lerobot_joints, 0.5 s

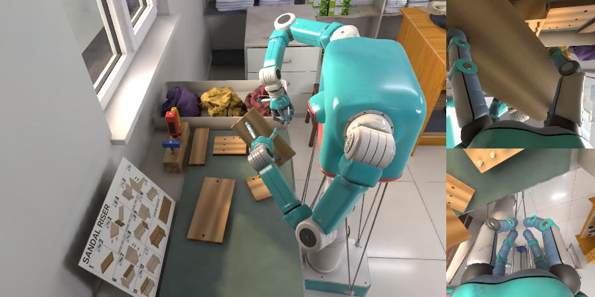R joints 64 61 -82 131 -88 74 52, 239 -201 180, -34 9 -94, -84 -48 26, 18, tips 0 -16 123, 15 0 123, 0 16 123, -16 0 123. L joints 14 17 -38 115 -117 61 94, 319 -43 195, 5 -90 -42, 72 33 -62, 113, tips 0 63 124, 93 0 111, 0 -63 125, -93 0 112. Torso joints 567. Base. Camera 236 957 1090, 18 -71 -68, -98 -18 -7
{"right_j1.pos": 64.3, "right_j2.pos": 61.2, "right_j3.pos": -82.5, "right_j4.pos": 131.4, "right_j5.pos": -88.5, "right_j6.pos": 73.9, "right_j7.pos": 52.2, "right_grip.pos": 14, "right_thumb_x.pos": 0.0, "right_thumb_y.pos": -15.5, "right_thumb_z.pos": 123.1, "right_index_x.pos": 15.3, "right_index_y.pos": 0.0, "right_index_z.pos": 123.1, "right_middle_x.pos": 0.0, "right_middle_y.pos": 15.5, "right_middle_z.pos": 123.4, "right_ring_x.pos": -15.8, "right_ring_y.pos": 0.0, "right_ring_z.pos": 123.0, "left_j1.pos": 14.1, "left_j2.pos": 17.0, "left_j3.pos": -37.7, "left_j4.pos": 115.5, "left_j5.pos": -117.3, "left_j6.pos": 60.6, "left_j7.pos": 93.5, "left_grip.pos": 90, "left_thumb_x.pos": 0.0, "left_thumb_y.pos": 63.0, "left_thumb_z.pos": 124.3, "left_index_x.pos": 93.1, "left_index_y.pos": 0.0, "left_index_z.pos": 111.3, "left_middle_x.pos": 0.0, "left_middle_y.pos": -63.4, "left_middle_z.pos": 125.0, "left_ring_x.pos": -92.6, "left_ring_y.pos": 0.0, "left_ring_z.pos": 111.8, "t1.pos": 566.5, "forward.pos": 0.0, "left.pos": 0.0, "turn_left.pos": 0.0}

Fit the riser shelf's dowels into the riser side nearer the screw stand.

{"right_j1.pos": 64.3, "right_j2.pos": 61.0, "right_j3.pos": -82.5, "right_j4.pos": 131.4, "right_j5.pos": -88.6, "right_j6.pos": 73.9, "right_j7.pos": 52.4, "right_grip.pos": 14, "right_thumb_x.pos": 0.0, "right_thumb_y.pos": -16.3, "right_thumb_z.pos": 123.3, "right_index_x.pos": 15.0, "right_index_y.pos": 0.0, "right_index_z.pos": 123.4, "right_middle_x.pos": 0.0, "right_middle_y.pos": 15.9, "right_middle_z.pos": 123.5, "right_ring_x.pos": -15.9, "right_ring_y.pos": 0.0, "right_ring_z.pos": 123.0, "left_j1.pos": 27.5, "left_j2.pos": 15.6, "left_j3.pos": -34.6, "left_j4.pos": 106.4, "left_j5.pos": -100.8, "left_j6.pos": 84.3, "left_j7.pos": 122.7, "left_grip.pos": 78, "left_thumb_x.pos": 0.0, "left_thumb_y.pos": 19.7, "left_thumb_z.pos": 120.3, "left_index_x.pos": 88.1, "left_index_y.pos": 0.0, "left_index_z.pos": 115.2, "left_middle_x.pos": 0.0, "left_middle_y.pos": -4.4, "left_middle_z.pos": 114.0, "left_ring_x.pos": -85.3, "left_ring_y.pos": 0.0, "left_ring_z.pos": 117.0, "t1.pos": 566.6, "forward.pos": 0.0, "left.pos": 0.0, "turn_left.pos": 0.0}
